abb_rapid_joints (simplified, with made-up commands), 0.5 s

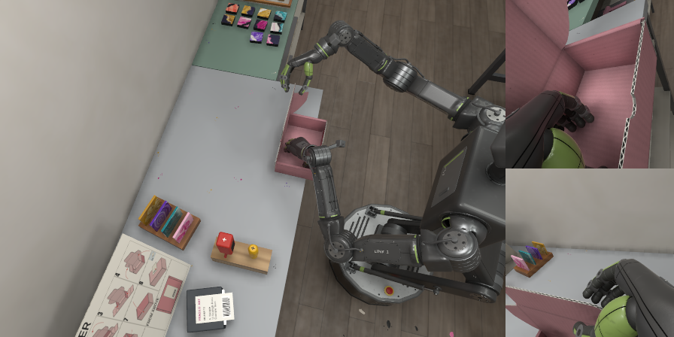R joints 80 19 -35 60 77 -77 32, 643 -66 1123, -14 70 -70, 98 22 2, 33, tips 15 23 124, 21 70 125, 4 71 125, -13 71 122, -28 74 109. L joints 55 17 -48 91 44 -79 14, 553 19 867, 1 0 -100, -80 61 -1, 61, tips 14 -8 124, 21 -83 125, 4 -84 125, -13 -85 122, -28 -87 109. Torso joints 358. Base. Camera 433 629 2025, 20 -38 -90, -89 -45 -1
T_ROB_R: MoveAbsJ [80.5,19.3,-34.8,60.5,77.4,-76.6,31.8], v10, fine, tool0;
T_ROB_R: g_MoveTo 32.8;
T_ROB_R: Set_thumb [15.2,22.8,124.3];
T_ROB_R: Set_index [20.8,70.2,125.4];
T_ROB_R: Set_middle [4.2,71.1,125.0];
T_ROB_R: Set_ring [-12.6,71.0,121.7];
T_ROB_R: Set_little [-28.0,74.3,109.4];
T_ROB_L: MoveAbsJ [54.7,17.2,-48.4,90.5,43.7,-78.5,13.7], v10, fine, tool0;
T_ROB_L: g_MoveTo 60.6;
T_ROB_L: Set_thumb [13.9,-7.9,123.7];
T_ROB_L: Set_index [21.4,-82.7,124.9];
T_ROB_L: Set_middle [3.9,-84.3,124.6];
T_ROB_L: Set_ring [-12.6,-84.9,121.8];
T_ROB_L: Set_little [-27.6,-87.2,109.4];
Set_torso [358.5];
Set_base [0.0,0.0,0.0];

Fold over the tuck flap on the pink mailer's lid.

T_ROB_R: MoveAbsJ [80.6,19.2,-34.8,60.0,77.5,-76.7,31.6], v10, fine, tool0;
T_ROB_R: g_MoveTo 18.4;
T_ROB_R: Set_thumb [15.3,29.8,124.3];
T_ROB_R: Set_index [20.8,60.5,125.5];
T_ROB_R: Set_middle [4.2,63.4,124.9];
T_ROB_R: Set_ring [-12.6,61.3,121.7];
T_ROB_R: Set_little [-27.1,63.7,109.4];
T_ROB_L: MoveAbsJ [53.8,17.3,-48.9,90.1,43.2,-77.9,13.7], v20, fine, tool0;
T_ROB_L: g_MoveTo 59.1;
T_ROB_L: Set_thumb [15.5,-10.7,124.2];
T_ROB_L: Set_index [21.2,-83.8,125.2];
T_ROB_L: Set_middle [3.8,-84.3,125.4];
T_ROB_L: Set_ring [-12.6,-84.4,121.7];
T_ROB_L: Set_little [-27.4,-87.2,109.7];
